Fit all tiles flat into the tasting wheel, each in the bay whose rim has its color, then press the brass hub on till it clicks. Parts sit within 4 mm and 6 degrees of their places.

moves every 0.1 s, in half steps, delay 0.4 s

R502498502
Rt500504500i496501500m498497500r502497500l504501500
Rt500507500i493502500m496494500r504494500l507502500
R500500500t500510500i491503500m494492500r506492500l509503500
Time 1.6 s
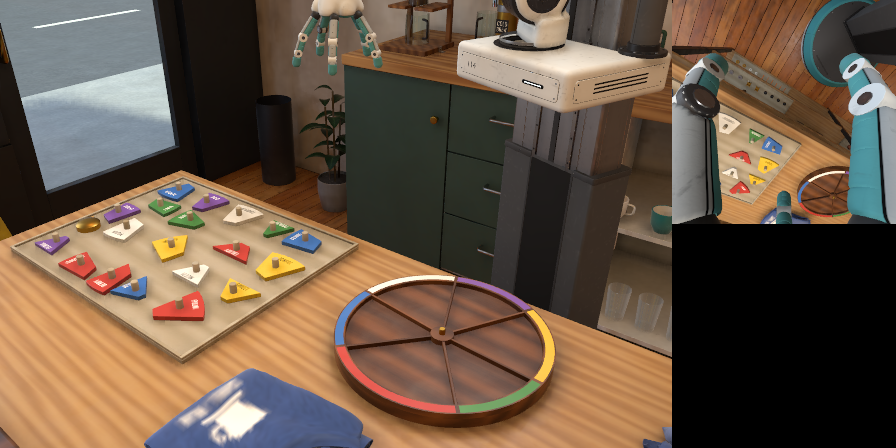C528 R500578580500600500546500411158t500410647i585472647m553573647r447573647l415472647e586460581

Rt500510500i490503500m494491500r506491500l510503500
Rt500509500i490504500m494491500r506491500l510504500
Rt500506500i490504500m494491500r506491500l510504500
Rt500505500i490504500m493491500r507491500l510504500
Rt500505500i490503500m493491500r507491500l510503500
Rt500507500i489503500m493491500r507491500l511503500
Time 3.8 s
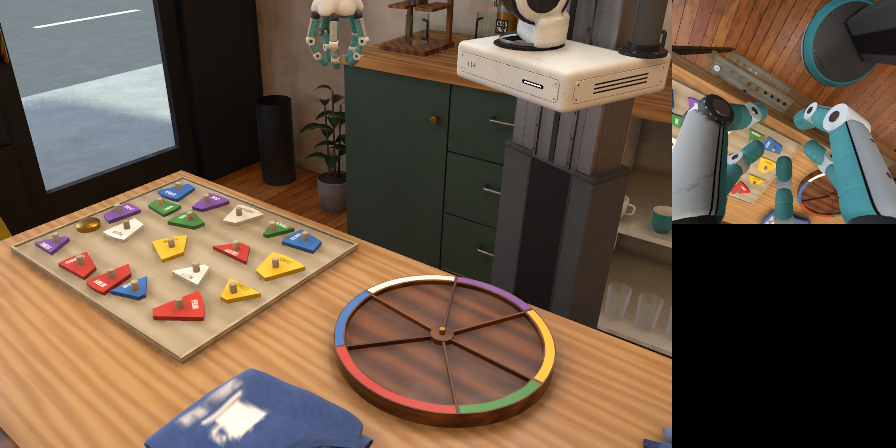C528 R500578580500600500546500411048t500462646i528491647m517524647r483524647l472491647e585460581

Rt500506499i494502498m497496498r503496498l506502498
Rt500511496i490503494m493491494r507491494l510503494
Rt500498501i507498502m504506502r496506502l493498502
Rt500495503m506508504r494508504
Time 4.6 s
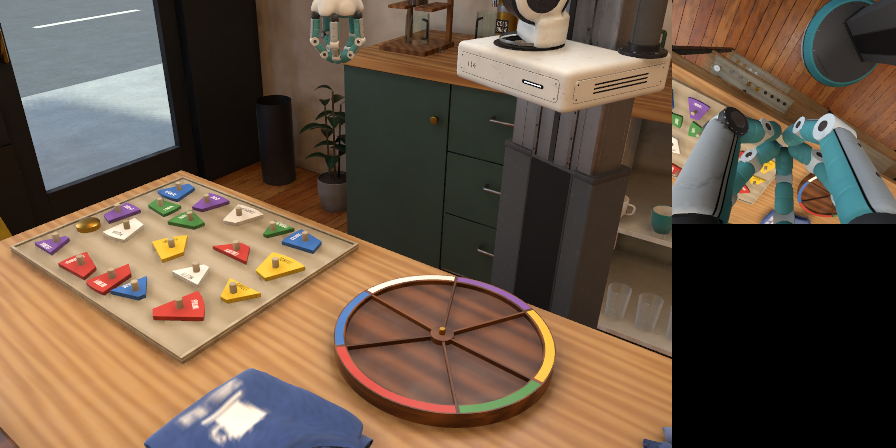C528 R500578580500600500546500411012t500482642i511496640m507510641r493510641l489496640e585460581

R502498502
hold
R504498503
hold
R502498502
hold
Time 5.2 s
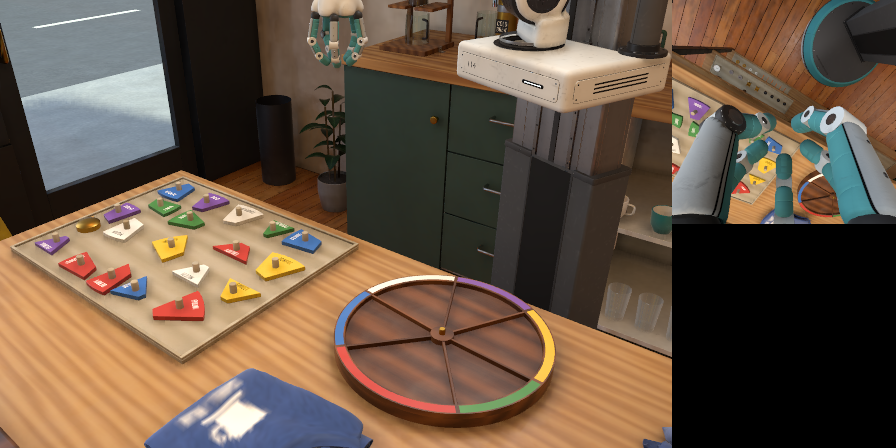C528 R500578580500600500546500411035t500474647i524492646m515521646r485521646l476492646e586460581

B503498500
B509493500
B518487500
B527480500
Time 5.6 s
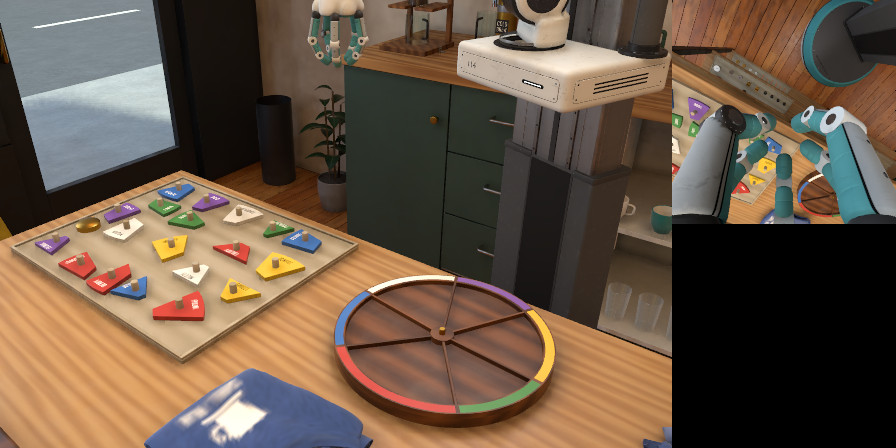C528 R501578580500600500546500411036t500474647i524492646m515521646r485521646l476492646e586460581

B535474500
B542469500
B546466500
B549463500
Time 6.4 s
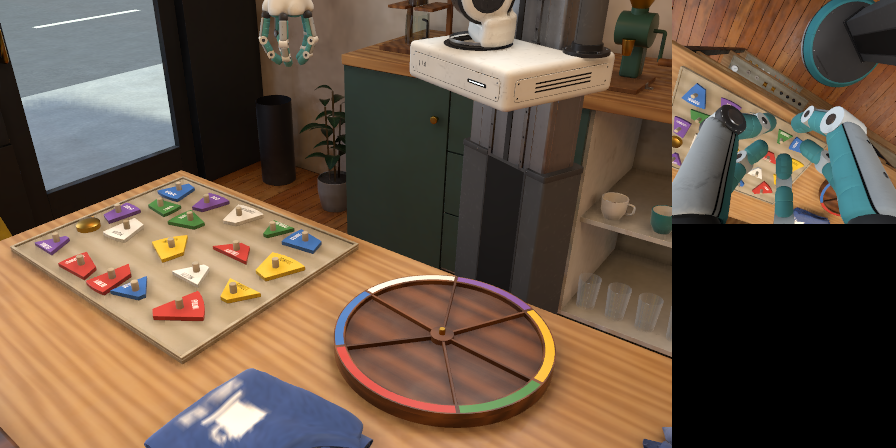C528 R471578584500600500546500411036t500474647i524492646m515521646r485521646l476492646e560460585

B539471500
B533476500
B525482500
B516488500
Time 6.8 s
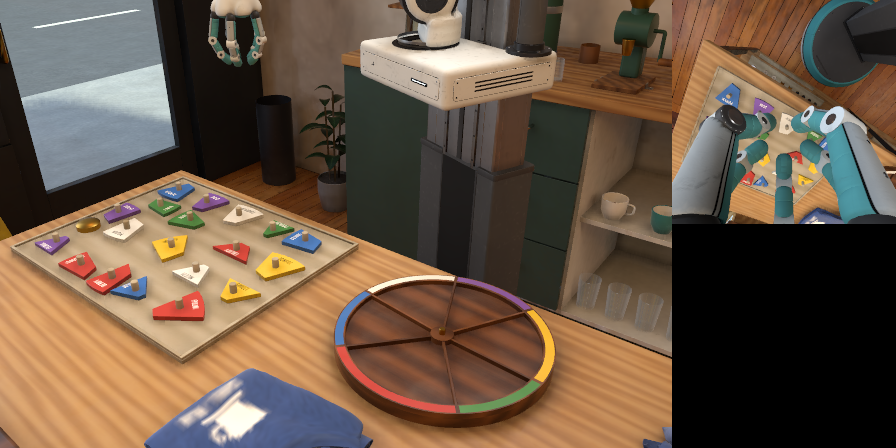C528 R444578588500600500547500411036t500474647i524492646m515521646r485521646l476492646e533460590

B507495500
hold
hold
hold
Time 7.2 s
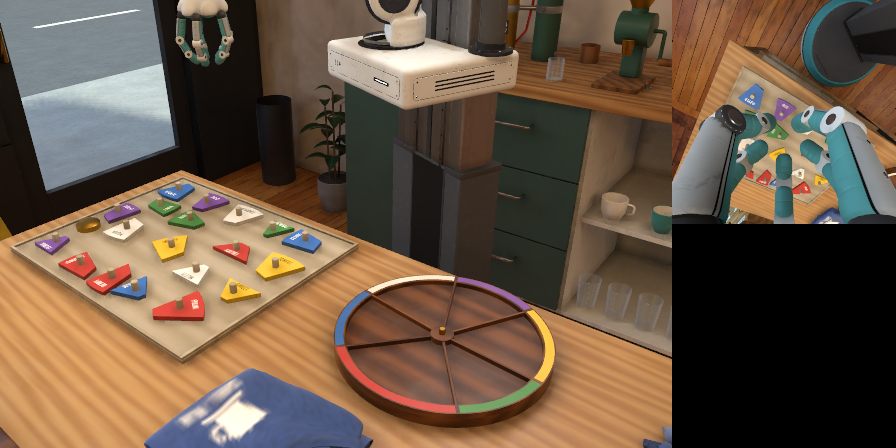C528 R428578591500600500546500411036t500474647i524492646m515521646r485521646l476492646e515460592

hold
hold
hold
hold
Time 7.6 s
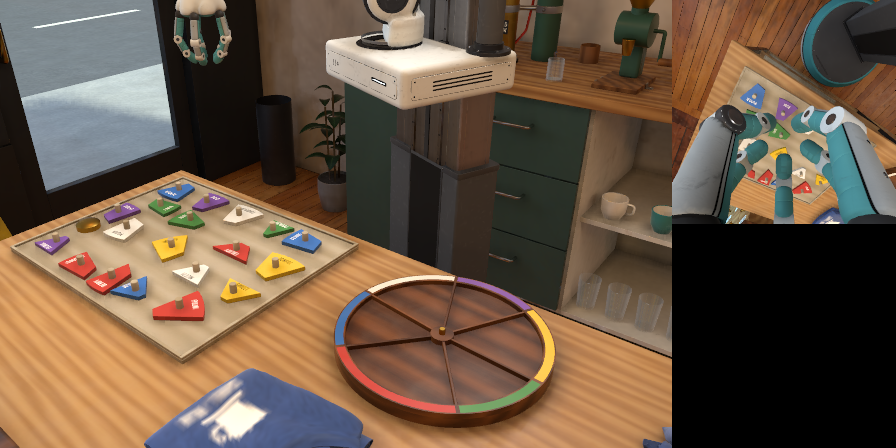C528 R428578591500600500546500411036t500474647i524492646m515521646r485521646l476492646e513460593

hold
R502506502e500508500
R500522502e500524500
R500538500e500538500
R502548500e496544499
R502552502e494542499
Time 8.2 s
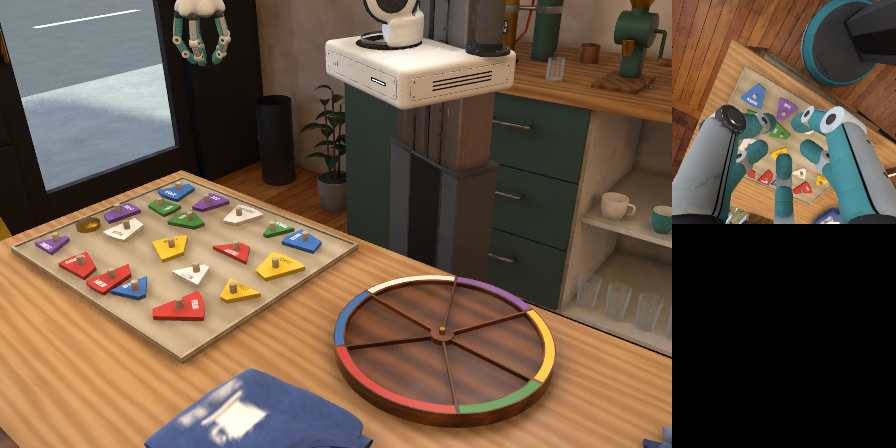C528 R427578591500600500547500411036t500474647i524492646m515521646r485521646l476492646e513460593

R502546502e496540499
R502538502e500540500
R502536500e502540500
R500532500e504540501
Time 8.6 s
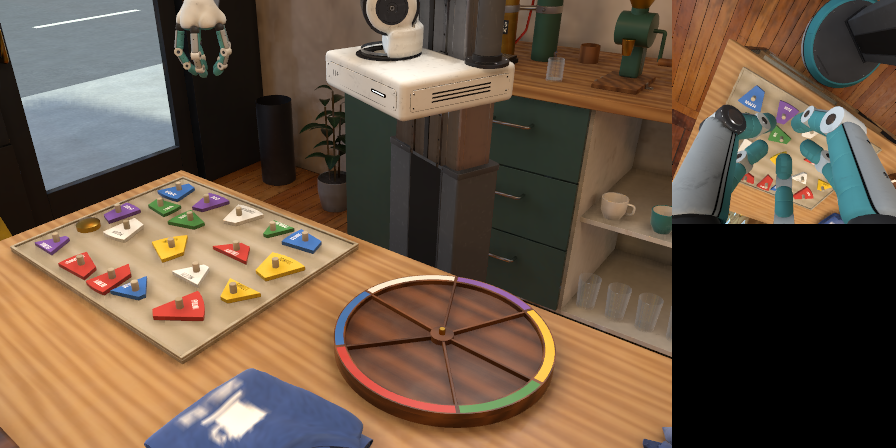C528 R427586591500600500547500411036t500474647i524492646m515521646r485521646l476492646e512467593

R500520500e508534499
hold
R502498502
hold
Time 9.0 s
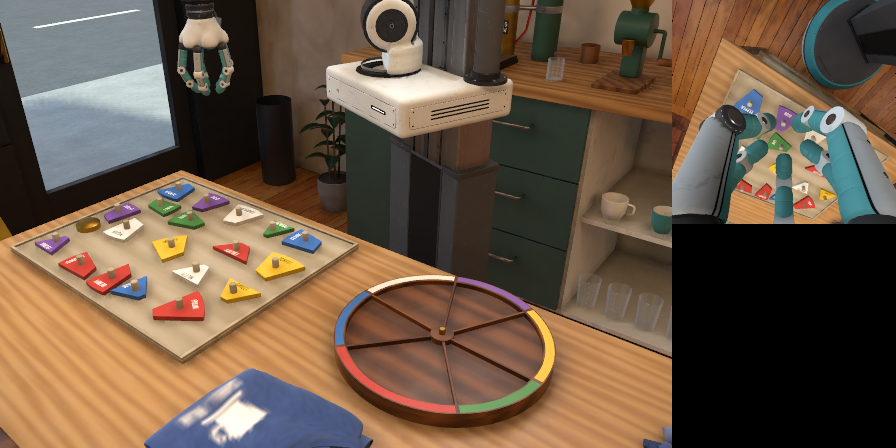C528 R428596591500600500546500411036t500474647i524492646m515521646r485521646l476492646e512476593

hold
hold
R505502497500502500500
R508506489500504500500
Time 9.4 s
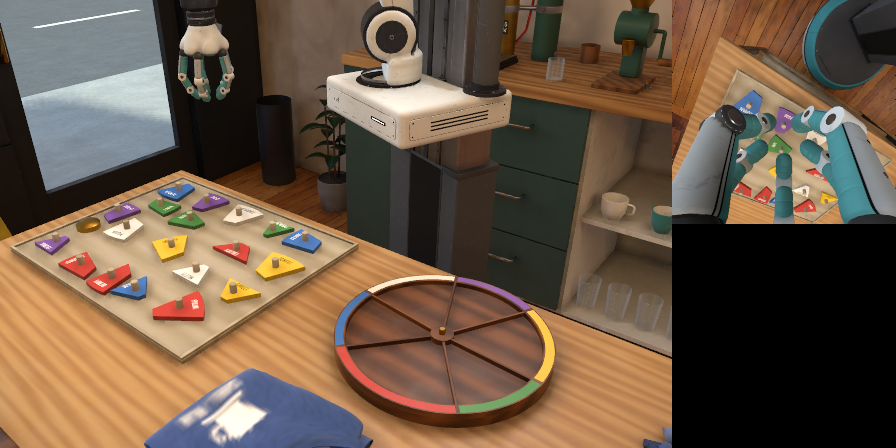C528 R427598591500600500547500411036t500474647i524492646m515521646r485521646l476492646e513480593

R518518473500512500500
R530532452500520500500
R546548426500530500500
R557560408500538500500
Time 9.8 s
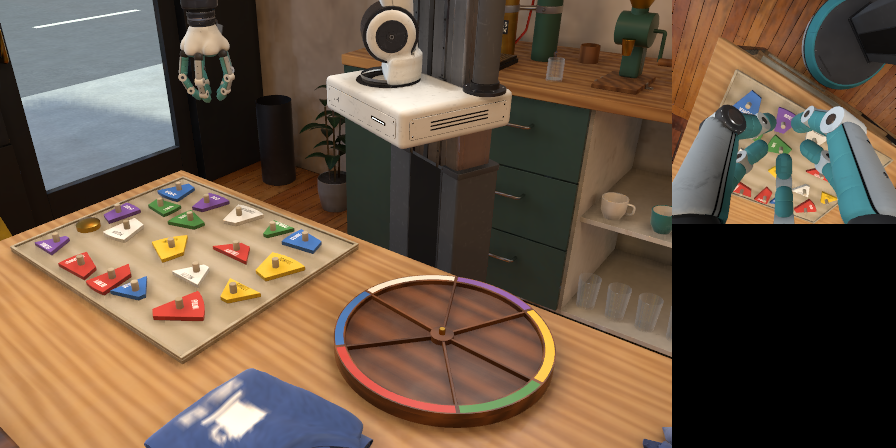C528 R428599590500600500546500411036t500474647i524492646m515521646r485521646l476492646e513480593

R563568396500542500500
R566572391498544502500
R568574389498546502500
R568576391498546500500
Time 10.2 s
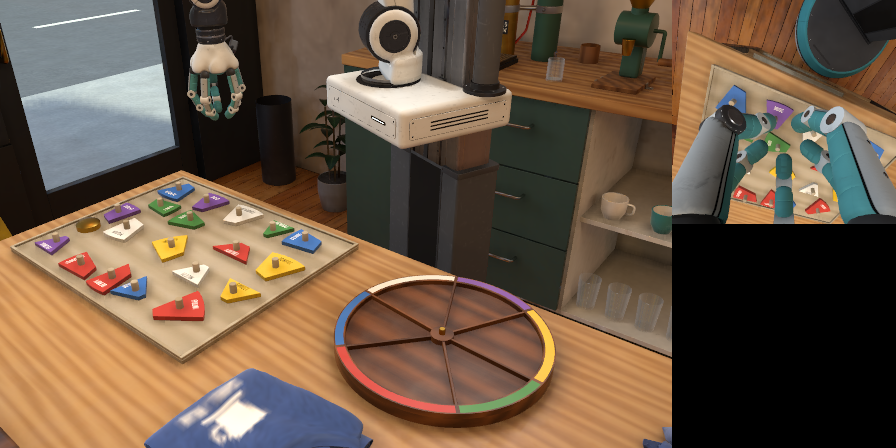C528 R435607577500600501529501404036t500474647i524492646m515521646r485521646l476492646e513480591

R565578395498544500500
R562576400496542499500
R551566419496534499500
R538552441498524500500
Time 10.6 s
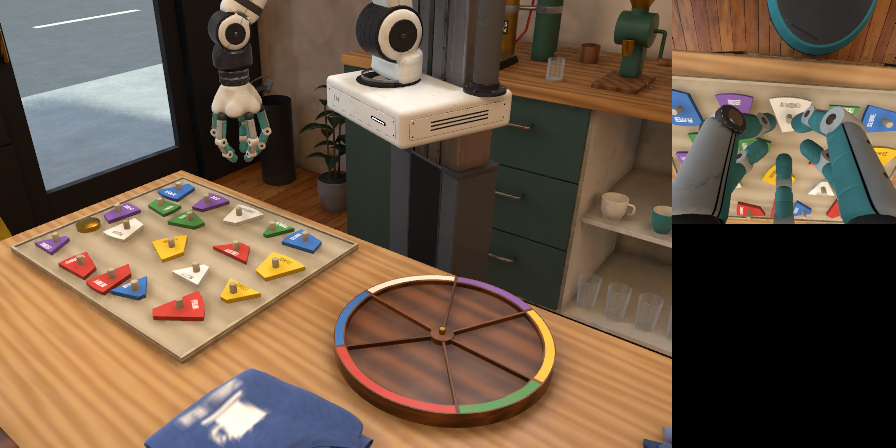C528 R449623553500600501496501400036t500474647i524492646m515521646r485521646l476492646e509482584

R522534465498514500500
R511518483496508499500
hold
R502500502
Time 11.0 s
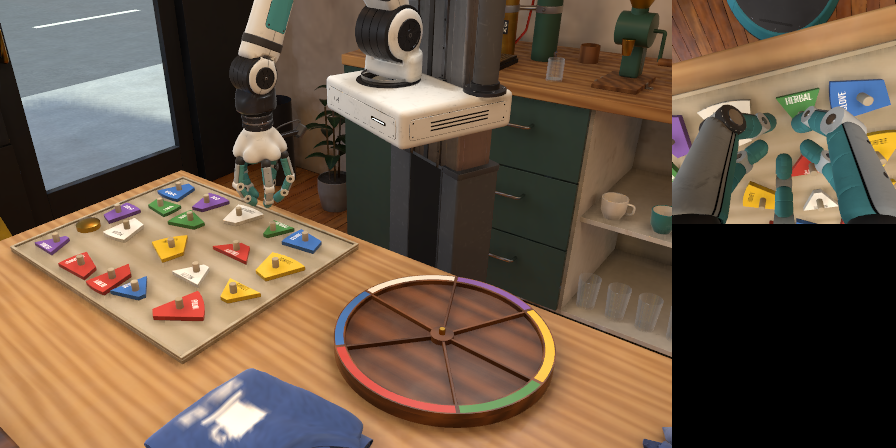C528 R461638533500600501468501405036t500474647i524492646m515521646r485521646l476492646e500487569

hold
hold
R502506502
R502514502
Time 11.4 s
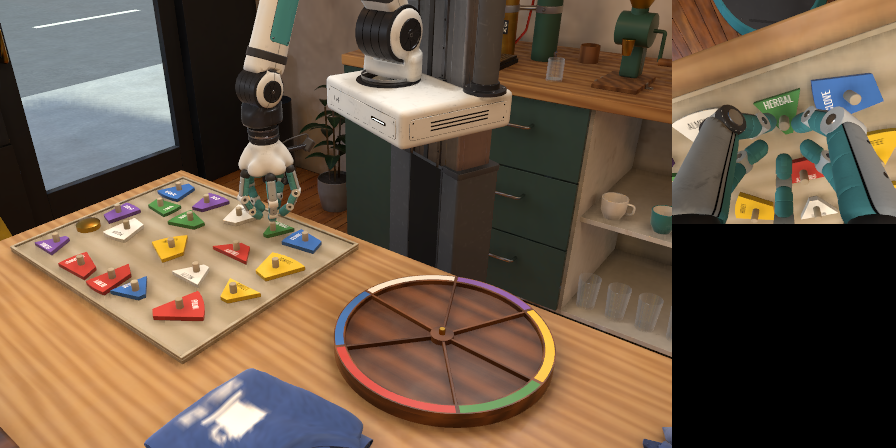C528 R464642530500600500463500407036t500474647i524492646m515521646r485521646l476492646e498490563

R501522504
R501526504
R502524502
R502518502
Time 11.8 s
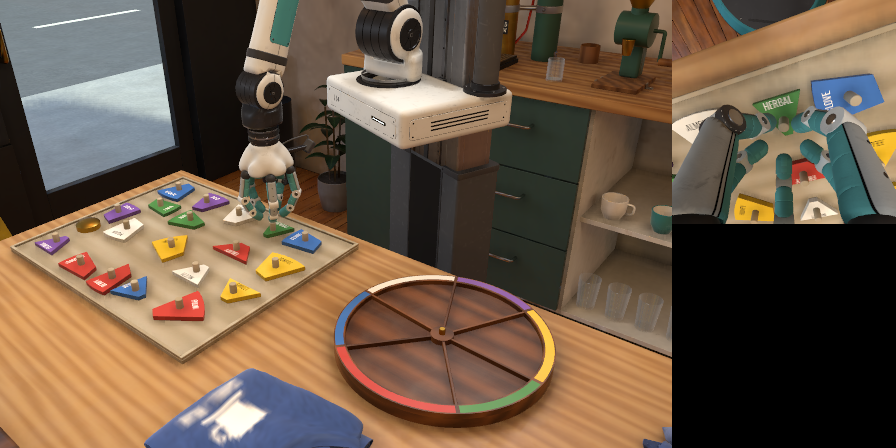C528 R464643530500600500463500407036t500474647i524492646m515521646r485521646l476492646e497490563

R502510502
Rt500502499i499500500m499499500r501499500l501500500
R500500502t500506499i496501500m497496500r503496500l504501500
Rt500505500
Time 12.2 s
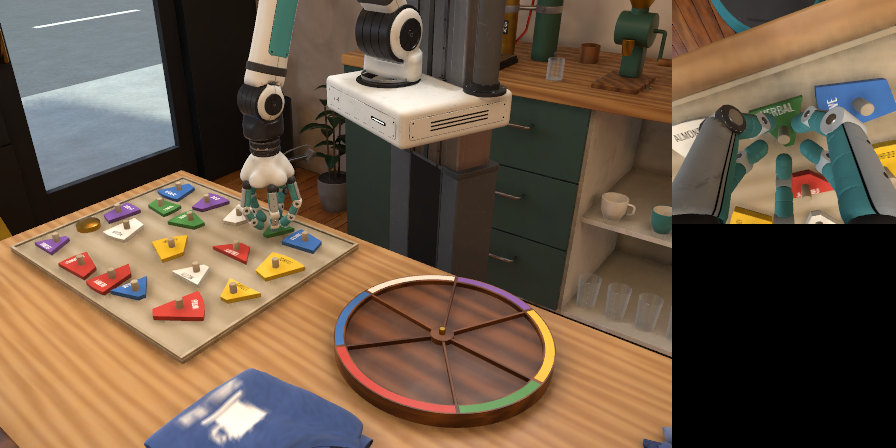C528 R464649530500600500463500407036t500474647i524492646m515521646r485521646l476492646e493493559

Rt500504500i496501500m497496500r503496500l504501500
Rt500504500i496501500m497496500r503496500l504501500
Rt500505500i496501500m497496500r503496500l504501500
Ri496501500m497496500r503496500l504501500
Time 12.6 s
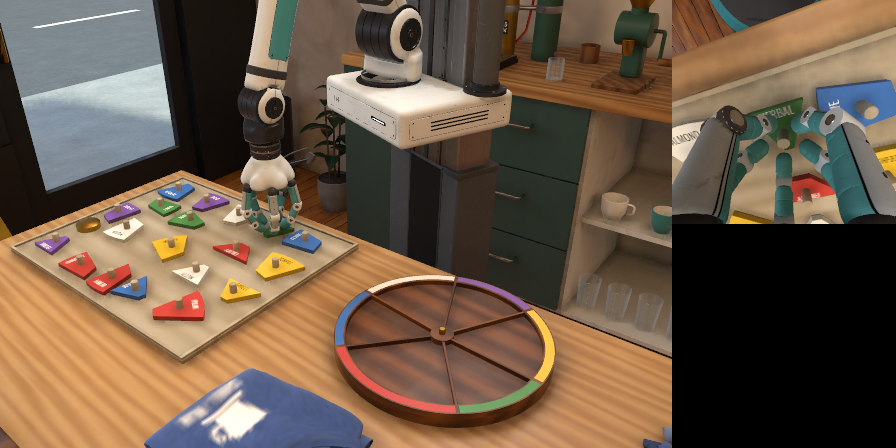C528 R464650530500600500463500407031t500477646i523493646m514519647r486519647l477493646e493494559

Rt500504500i496501500m497496500r503496500l504501500
Rt500505500i496501500m497496500r503496500l504502500
Ri496502500m497496500r503496500l504502500
Rt500505500i496502500m497495500r503495500l504502500
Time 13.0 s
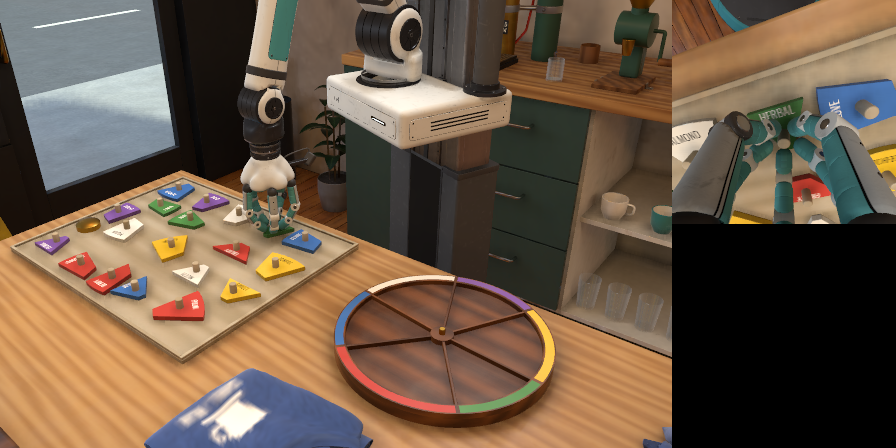C528 R464650530500600500463500407020t500482646i518494646m511515647r489515647l482494646e493494558

Rt500499500i495502500m500499500r503495500l505501500
Ri499500500r501499499l505501500
Rt500499499l505502499
Rt500505498i495502497m496494497r505494496l504502497
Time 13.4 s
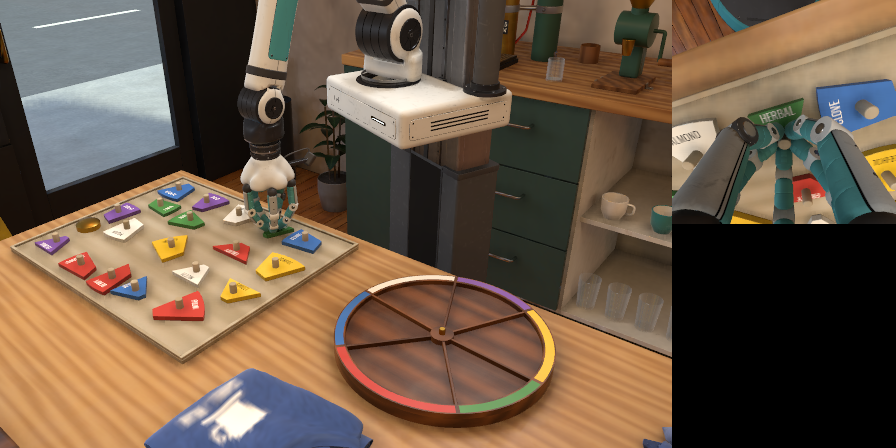C528 R464650530500600500463500407011t500487647i514495647m508511647r492511647l486496647e493494558

Rt500510496i487504493m491488493r509488493l510504493
Rt500514493i481506488m487483488r512483488l516506488
Ri480506488m487483487r513482487l518506488
R502496502t500513492
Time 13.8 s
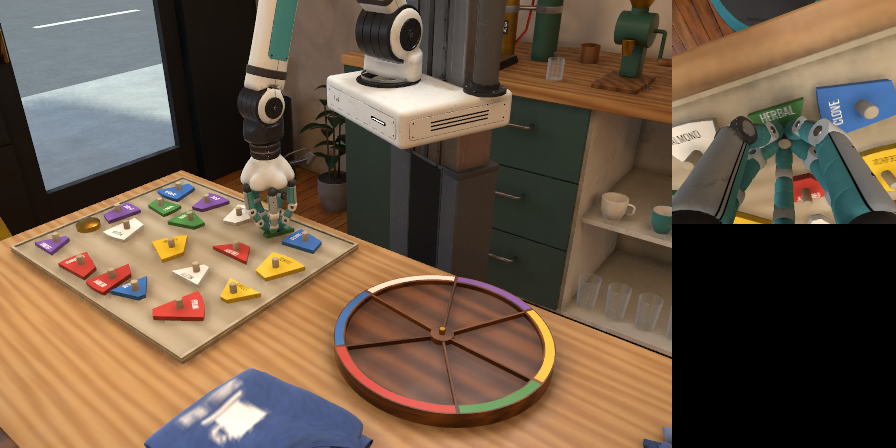C528 R464650530500600500463500407011t500485647i514495647m509511648r493510647l489496648e493494559

R502484502r512483487l517506489
R502472502
R504462499500502500500
R509456493500506500500
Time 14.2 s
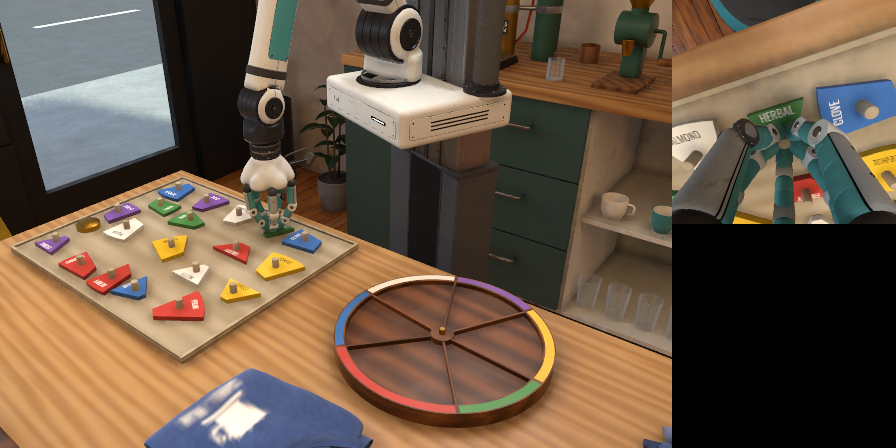C528 R464650530500600500463500407007t500487647i512496647m507509647r494508647l490496646e493494558

R522460475500516500500
R537470455500526500500
R553480431500540500500
R568486415500550500500
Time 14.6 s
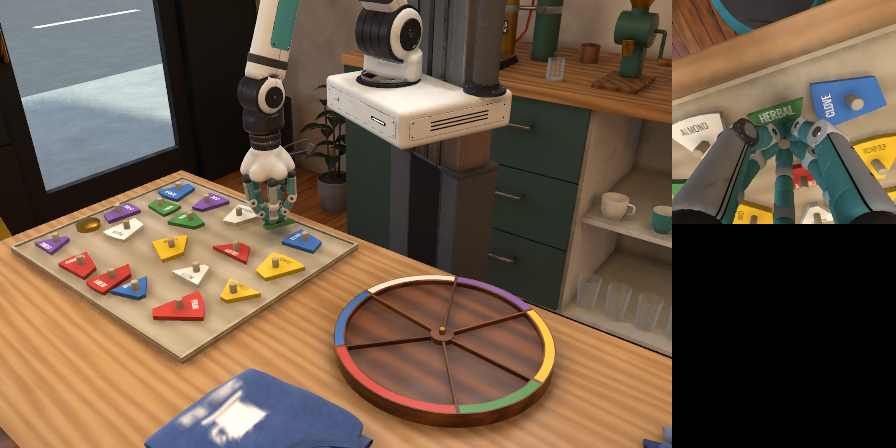C528 R464644529500600500462500407007t500488646i512496647m507509647r494508647l490496646e496491562

R576492405500556498500
R580498401498560498500
R581500399498560500500t500514492m489484487r512482486l516506490
R581500399498560500500
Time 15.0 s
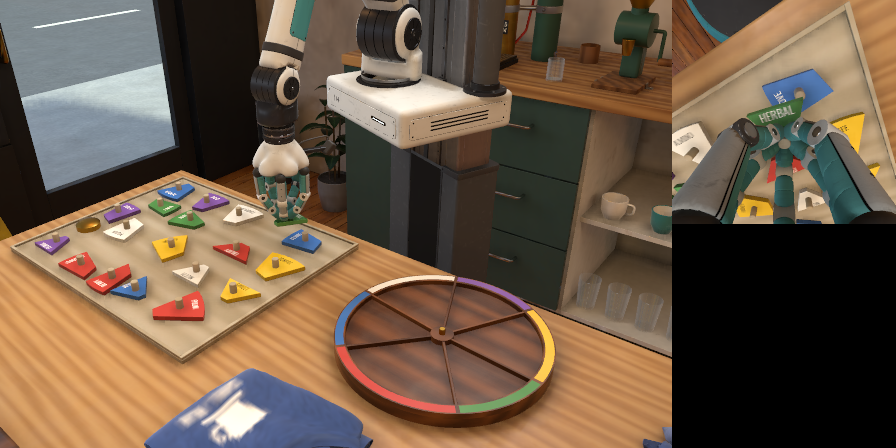C528 R474638517499600500441500419007t500488646i512496647m507509647r494508647l490496646e504488561

R581498397498560500500
R581498397498560498500
R581498397498560498500
R581500399498560500500
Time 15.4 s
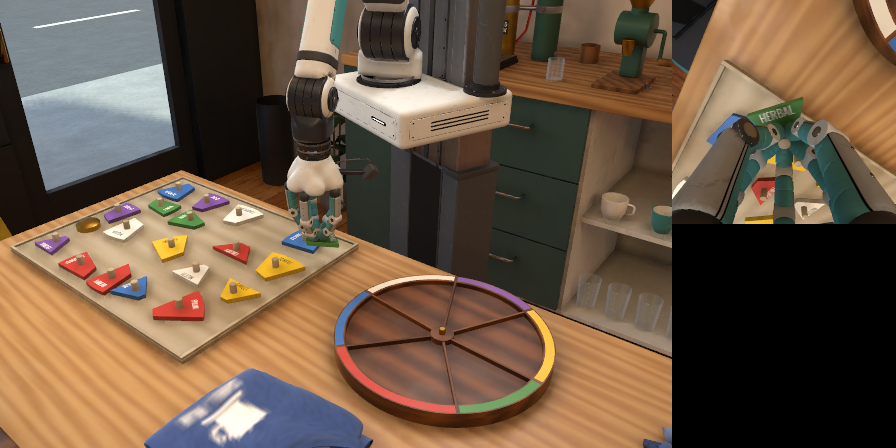C528 R491637495499600501412500452007t500488646i512496647m507509647r494508647l490496646e511491551

R581500399498560500500
R579498399498560500500
R579498399498560500500
R581500399498560500500
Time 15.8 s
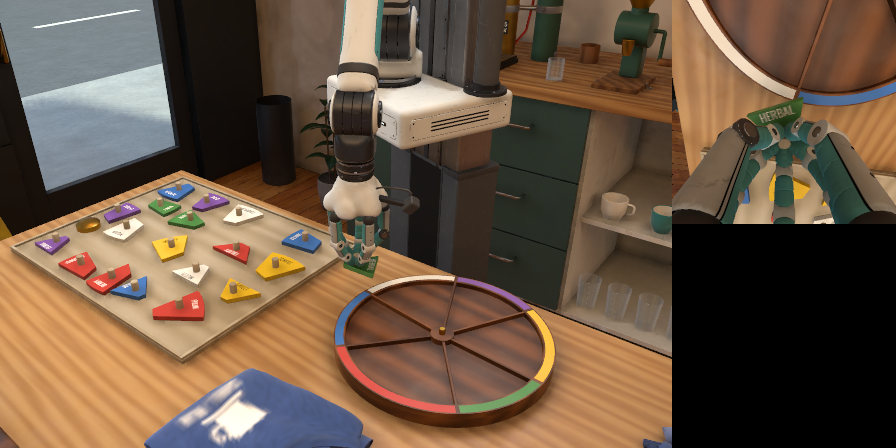C528 R508637472500600501400500496007t500488647i512496647m507509647r494508647l490496646e518497540

R578504403498558500500
R571506410498554500500
R558510426498546500500
R545514446498534500500
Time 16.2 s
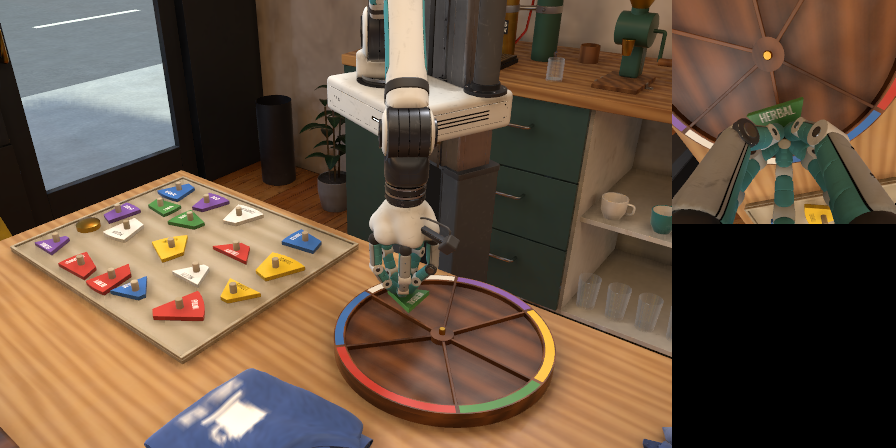C528 R526638449499600501408499540007t500488647i512496647m507509647r494508647l490496646e526507528

R525518469496520499500
R512520488496510497500m489484488r512481485l515506490
R502516498
R500510500
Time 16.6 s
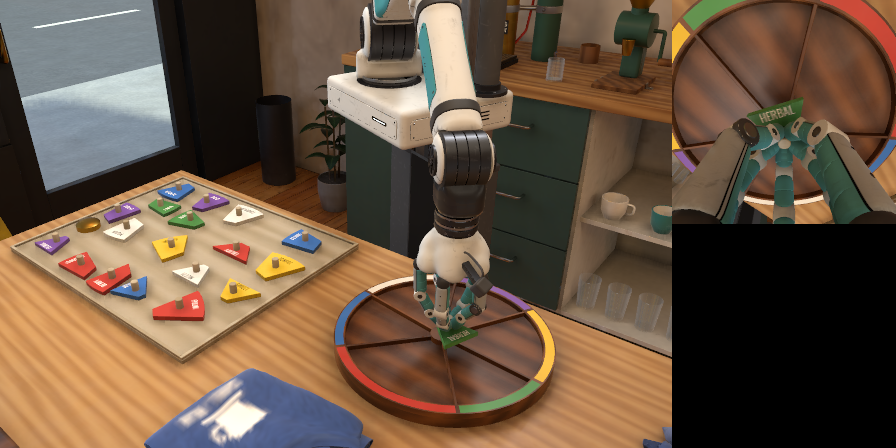C528 R540640431499600501429499571007t500488647i512496647m507509647r494508647l490496646e533521518

R500504502
hold
hold
R500498502
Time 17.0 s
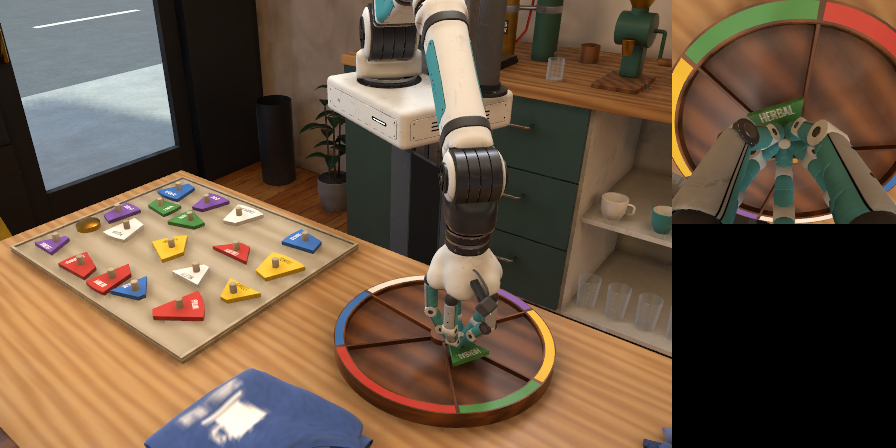C528 R543644428500600500434500576006t500488647i512496647m507509647r494508647l490496646e535527514

hold
R499502506
R501504508500502502500
R501508508
R501510504500500500500m490484488l514506491
R499508504
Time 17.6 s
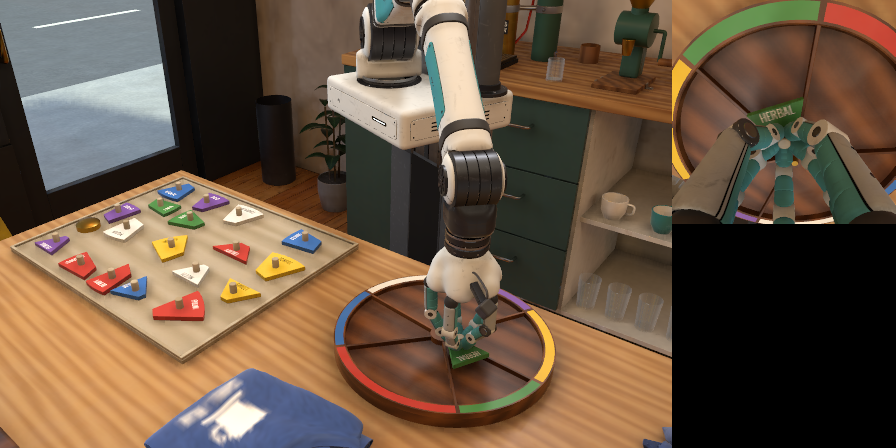C528 R543645427500600500434500575006t500488647i512496647m507509647r494508647l490496646e535527514

R497506506
hold
R499500506
R499500506
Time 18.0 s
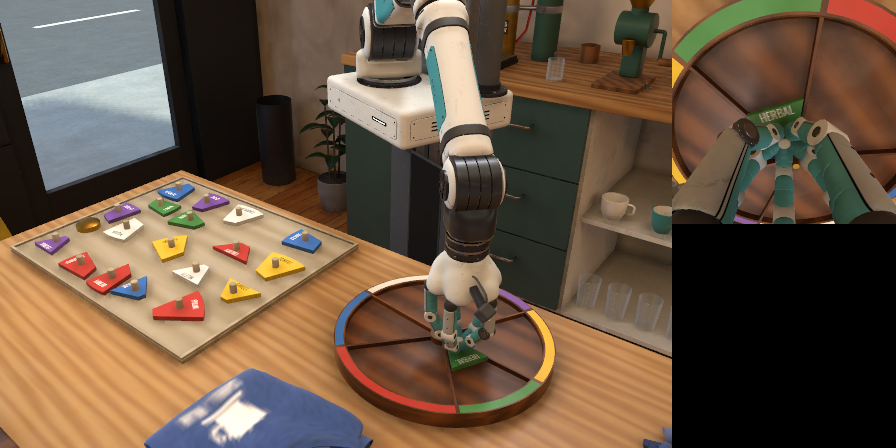C528 R543647428500600500435500576006t500487647i512496647m507509647r494508647l490496646e535528514

hold
hold
Rt500511493i485504491m492488491r509485489l510504493
Rt500504498i495502498m497496498r503495497l504501498
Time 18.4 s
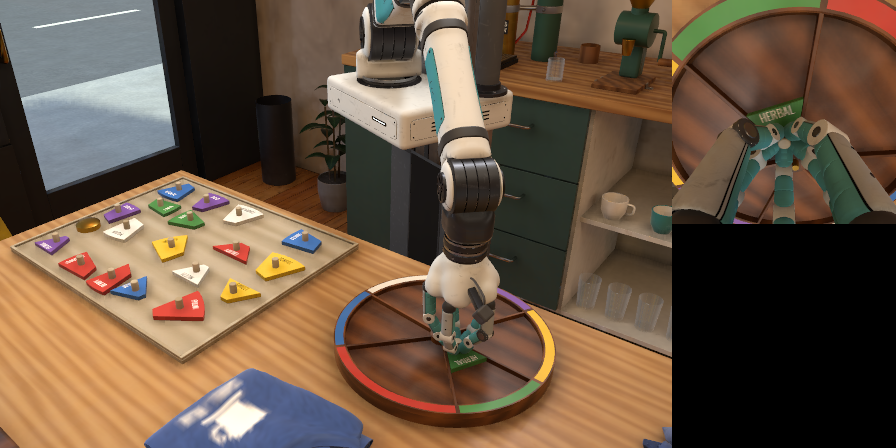C528 R542648429500600500435500576006t500487647i512496647m507509647r494508647l490496646e535528514

Rt500499500i501500500m500501500r500501500l499500500
Rr500501500
Rt500499500m501501500r500501500
Ri500500499r500500499l499500499
Rt500497499i502499499m502502499r498502499l497499499
Rt500497499i503499499m502502499
Ri503499500r498502500
Rt500499500i501500500m501502500r498503500
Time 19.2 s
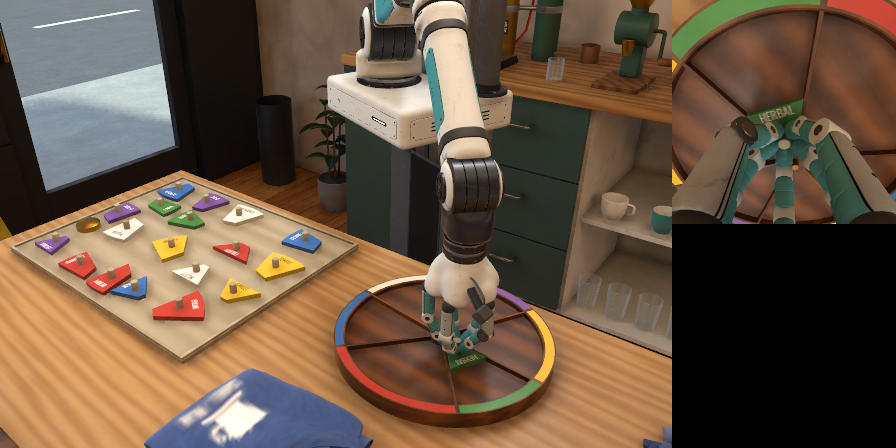C528 R542648429500600500435500576011t500485647i514495647m508511648r493510648l488496647e535528514

Rt500501500l499500501
R500488502
R500476502
R497466506i499500500
R489462508t500498500i501500500m501502500r499502500l498500500
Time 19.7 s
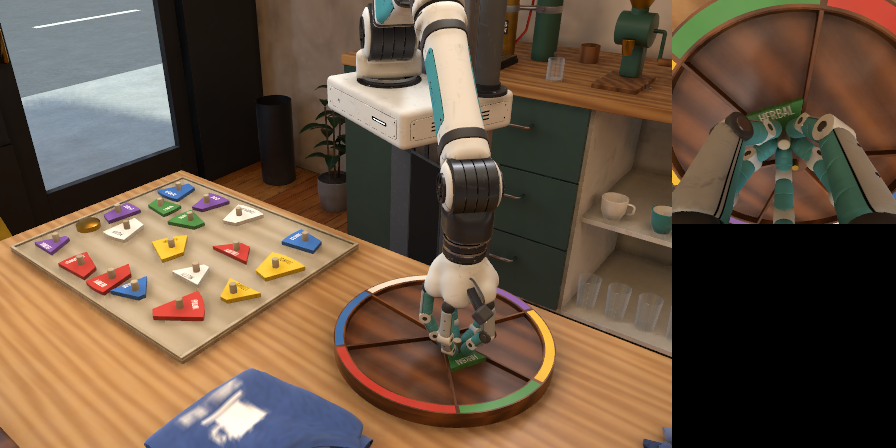C528 R542648429500600500435500576016t500482646i517494647m510513647r491512647l485495646e535528514

R469464515t500496500i503499500m502503500r498503500l496499500
R449474526
R423482539
R403488550500502500500
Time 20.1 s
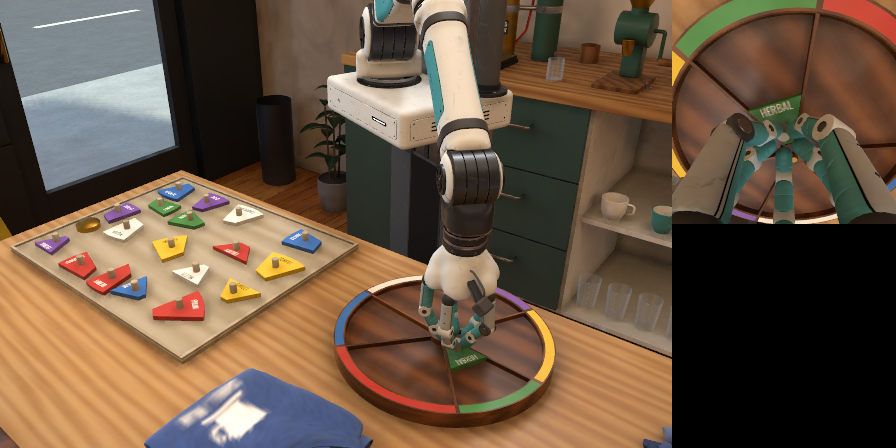C528 R542644430500600500435500576017t500483646i516495646m510513647r490513647l484495647e534525515

R392492556
R388496557500502502500
R386498557
R386498559
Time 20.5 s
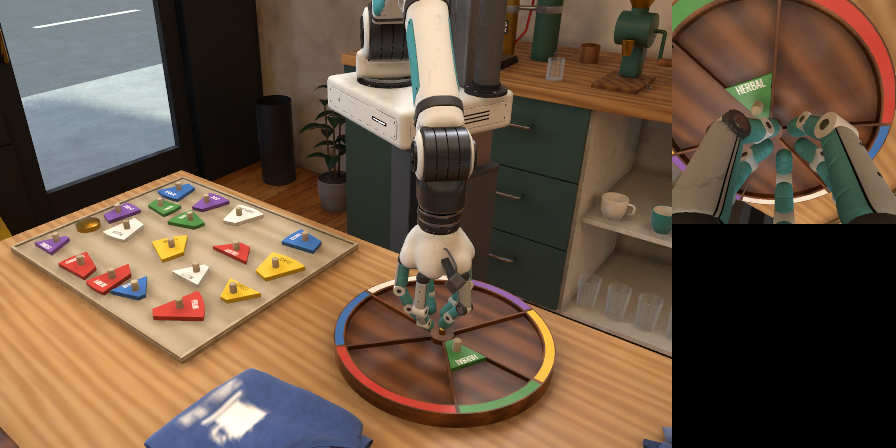C528 R531638434500600500435500576024t500480646i519494646m512516647r488516647l481494647e529518519

R386498559
R386496557500502502500
R387498559
R387498559
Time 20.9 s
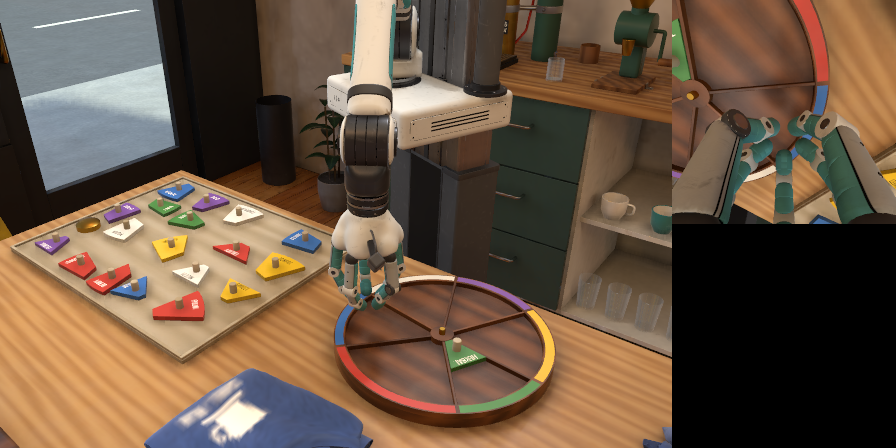C528 R507638446500600499436500577025t500480646i519494646m512516647r488516647l480494647e518511526

R387498559500502502500
R387498559
R387498559502502502500
R386496559
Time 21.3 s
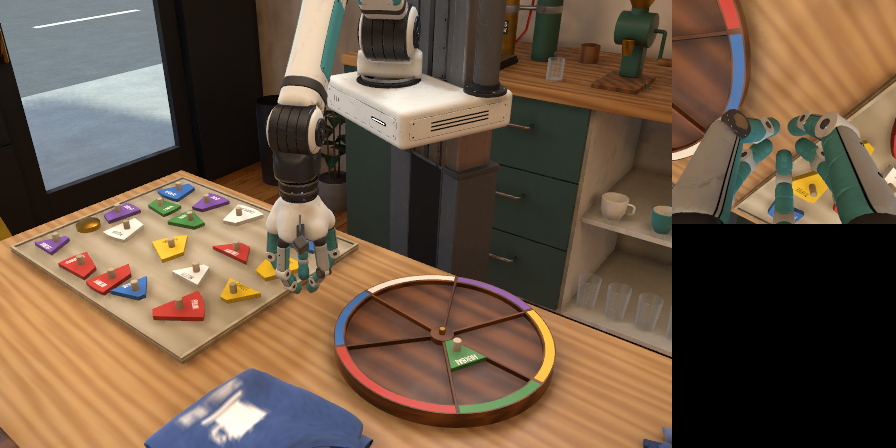C528 R481638459499600499437500577025t500479646i519494646m512516647r488516647l480494647e507507532

R386498559500502502500
R388498557
R388498557500502502500
R387496559
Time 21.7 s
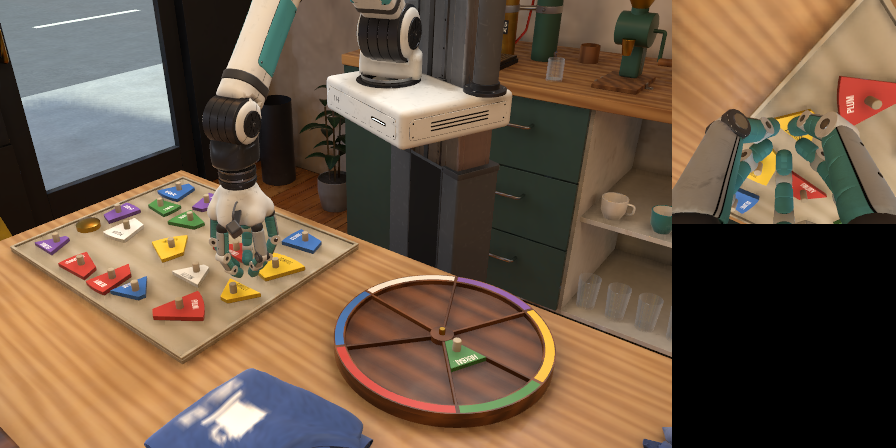C528 R456638471499600499438500578025t500479646i519494646m512516647r488516647l480494647e495507537

R387498559500502502500
R386498559
R387498559
R388498557500502502500
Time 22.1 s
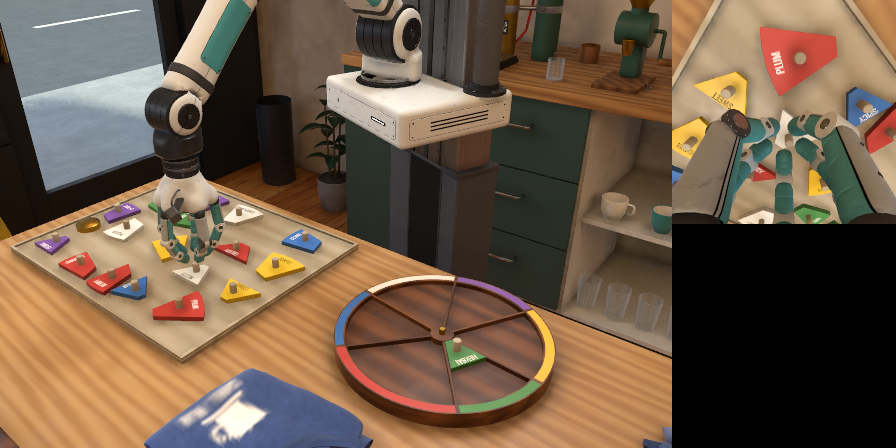C528 R431638484498600499439500579025t500479646i519494646m512516647r488516647l480494647e484509543

R388498557
R386500559499502504500
R386502559
R387502559
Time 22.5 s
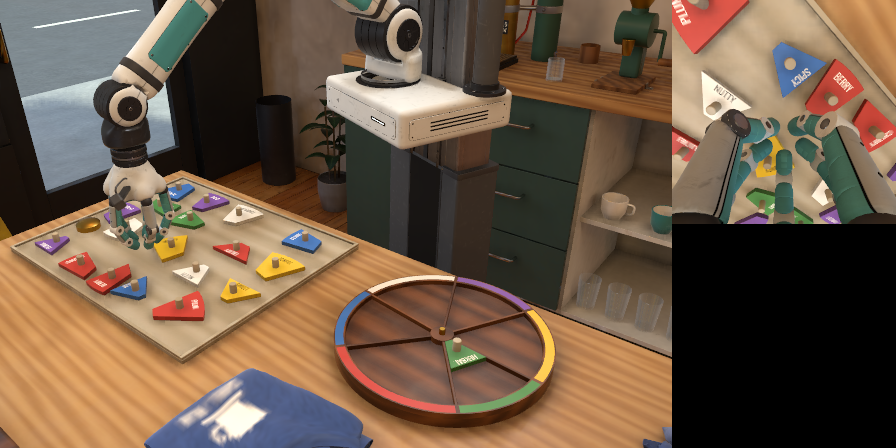C528 R406638496498600499439500579025t500479646i519494646m512516647r488516647l480494647e472515549

R392506558500502502500
R399508553
R418510544
R438512533
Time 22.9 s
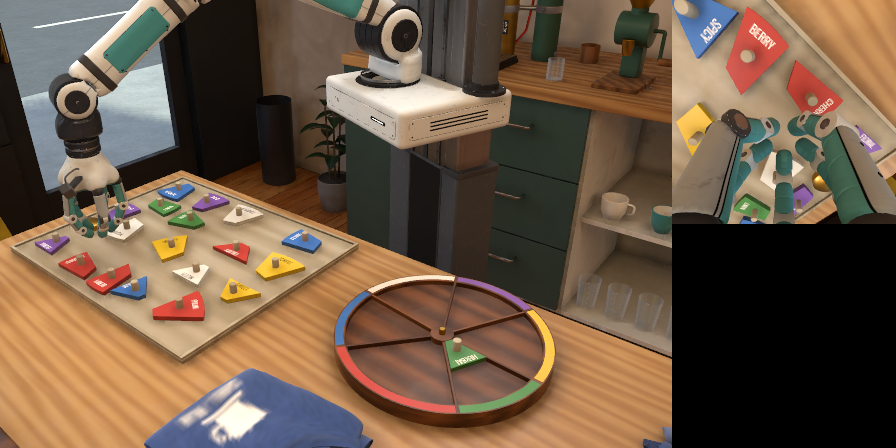C528 R381638509497600498440500580025t500479646i519494646m512516647r488516647l480494647e460526554

R464510521
R484506512
hold
hold
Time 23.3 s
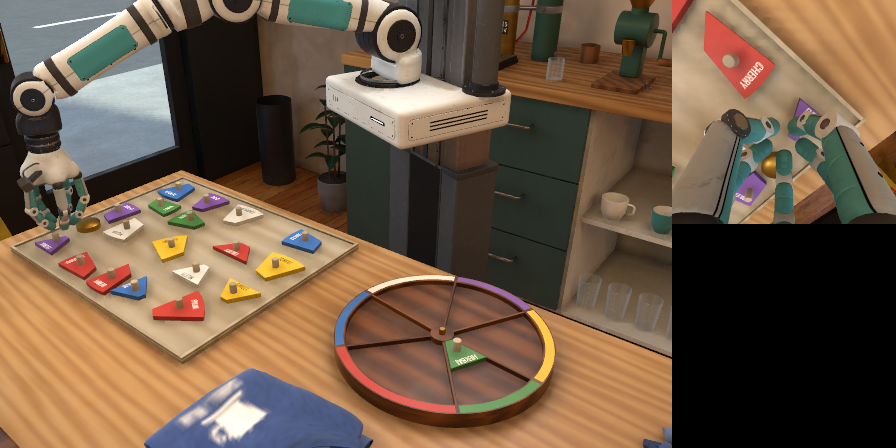C528 R359640520497600498441500581025t500479646i519494646m512516647r488516647l480494647e450543559

hold
hold
R501506504
R503516507
